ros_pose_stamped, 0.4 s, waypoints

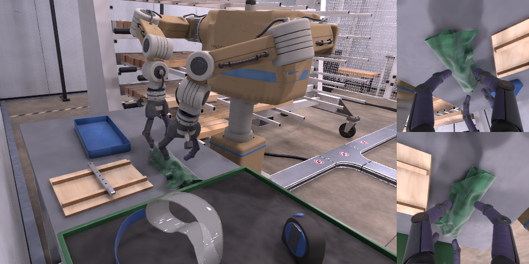R 401 -39 77, 0 7 -100, -99 -16 -1, 44, tips 0 -30 146, 0 30 147. L 425 87 77, -8 -35 -93, 87 -48 10, 43, tips 0 30 146, 0 -30 147. Base. Camera 904 653 459, -66 -66 -37, -72 69 5
right_pose: {position: {x: 0.4007, y: -0.0391, z: 0.0767}, orientation: {x: -0.760, y: 0.649, z: 0.023, w: 0.025}}
right_gripper: {position: 0.0438}
right_thumb: {thumb_x: 0.0000, thumb_y: -0.0303, thumb_z: 0.1465}
right_index: {index_x: 0.0000, index_y: 0.0301, index_z: 0.1471}
left_pose: {position: {x: 0.4251, y: 0.0869, z: 0.0769}, orientation: {x: 0.851, y: 0.492, z: -0.127, w: 0.135}}
left_gripper: {position: 0.0433}
left_thumb: {thumb_x: 0.0000, thumb_y: 0.0303, thumb_z: 0.1462}
left_index: {index_x: 0.0000, index_y: -0.0296, index_z: 0.1467}
base: {forward: 0.0000, left: 0.0000, turn_left: 0.000}

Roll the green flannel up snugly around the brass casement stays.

right_pose: {position: {x: 0.4100, y: -0.0423, z: 0.0739}, orientation: {x: -0.887, y: 0.460, z: 0.025, w: 0.016}}
right_gripper: {position: 0.0398}
right_thumb: {thumb_x: 0.0000, thumb_y: -0.0287, thumb_z: 0.1465}
right_index: {index_x: 0.0000, index_y: 0.0281, index_z: 0.1471}
left_pose: {position: {x: 0.4351, y: 0.0875, z: 0.0747}, orientation: {x: 0.948, y: 0.295, z: -0.071, w: 0.097}}
left_gripper: {position: 0.0377}
left_thumb: {thumb_x: 0.0000, thumb_y: 0.0272, thumb_z: 0.1458}
left_index: {index_x: 0.0000, index_y: -0.0264, index_z: 0.1462}
base: {forward: 0.0000, left: 0.0000, turn_left: -0.001}
